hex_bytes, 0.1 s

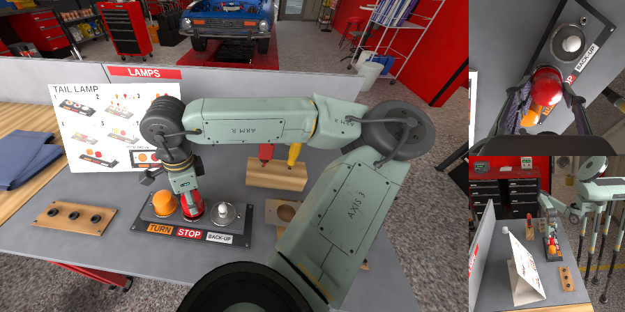R -116 420 257, 0 100 0, 37 0 -93, 53. Base. Head 8 45. Camera 509, 0 71 71, 100 0 0

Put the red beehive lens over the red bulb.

7FC80B83C800800800984800800800800800
